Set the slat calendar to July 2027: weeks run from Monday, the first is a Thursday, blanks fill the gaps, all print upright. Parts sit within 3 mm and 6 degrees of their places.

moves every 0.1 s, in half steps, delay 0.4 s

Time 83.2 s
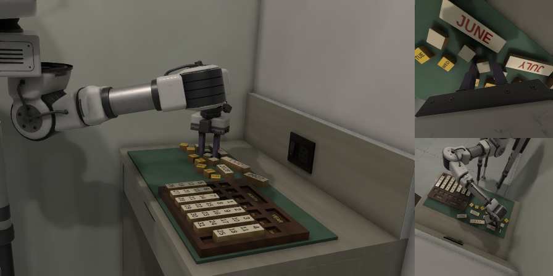C516 R506603556500600500591500457034e498534467

R500498500500500500491
R500488500
R500474500
R500462490500504500500e492476488
R499460475500508500500e489472475
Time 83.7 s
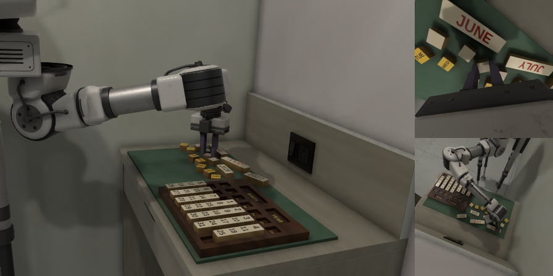C516 R506603556500600500591500457024e498534467

R501462451500516500500e485474449
R500470428500526500500e479476430
R501476402500534500500e469476407
R501484384500540502500
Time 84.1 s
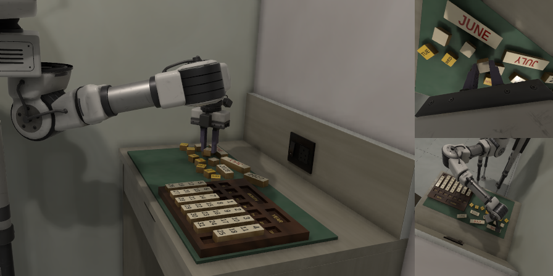C516 R506597554500600500590500456024e498531466

R501492375500542502500e459516382
R501498375500544502500e452524385
R501502375500544500500e440512392
R501504377498542500500e432500401
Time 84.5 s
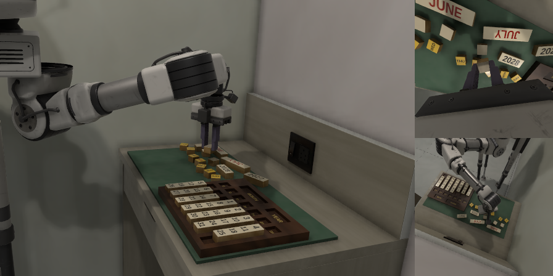C516 R506592541501600501581500442024e493526452

R500508391500538502500e433500415
R500510408500532502500
R500514434500522500500
R501516459498514500500
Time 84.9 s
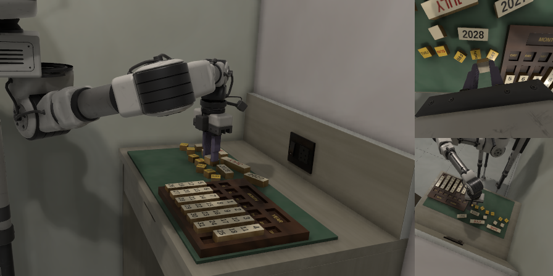C516 R506591511501600501556501417024e482528427

R500512482
hold
R500500500500500500500
hold
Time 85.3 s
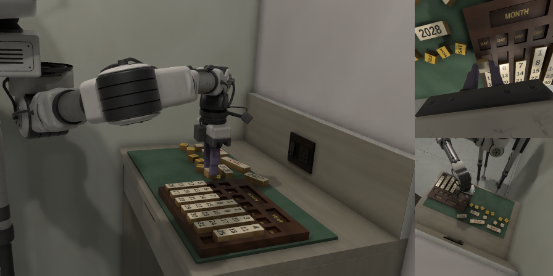C516 R506593495500600501539501408024e470529412

hold
R500504500
R500510500
R500512500
R502512500
R500512500
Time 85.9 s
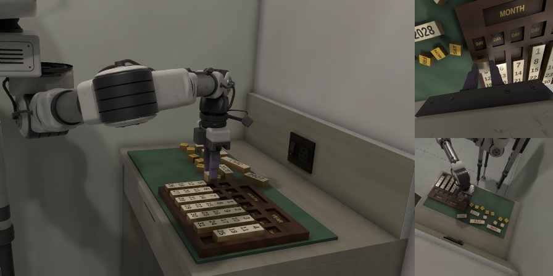C516 R506594493500600501536501407024e468530411

R500512500
R500512500
R500512500
R500512500
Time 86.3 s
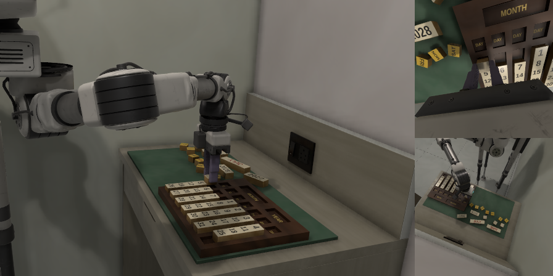C516 R506597493500600501536501407024e469531411

R500510500
R500506500
hold
hold
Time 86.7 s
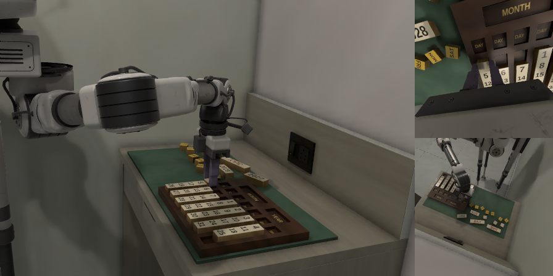C516 R506599493500600501536501407024e469532411

R500502500500500500510
R500502500500500500506
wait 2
R500492500e498490502
R500482500e496484501
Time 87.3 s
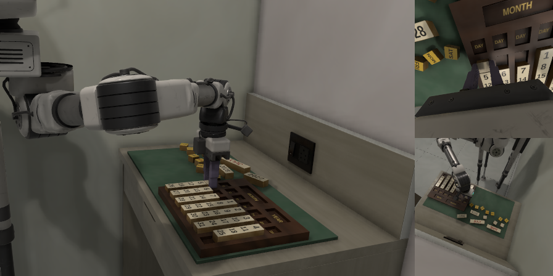C516 R506600493500600501536500407024e469533411

R501474506
R501474515500498500500
R503478531500494500500
R503482552500490500500
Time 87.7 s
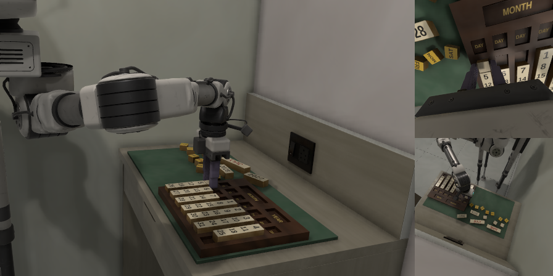C516 R506600493500600500536500407030e469532411

R504486575500488500504
R506490592500484500500e558490572
R508494602500482500500e559492583
R508498604500482500500e558500589
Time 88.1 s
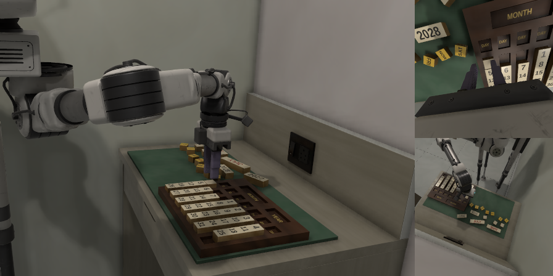C516 R507594497500600501539501408030e471530413

R506502604502482500500e552504589
R506504604502482500500e547506592
R505508597500484498500e540508589
R506512585500486498500e531510581
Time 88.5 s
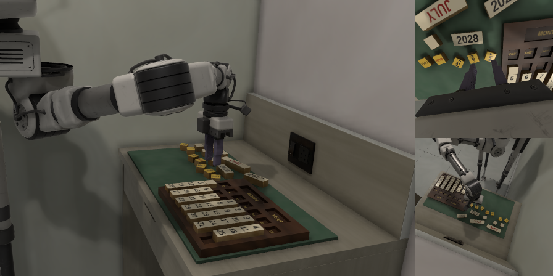C516 R508592517500600500549500413034e482528428

R505516562500488500500
R503518540502492500500
R502516521
R500508508
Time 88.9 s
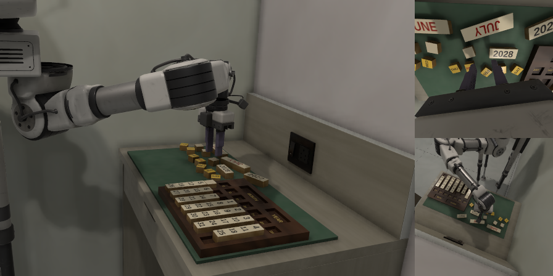C516 R509594538500600500560500420034e493529447

hold
hold
R500512500
R500524500
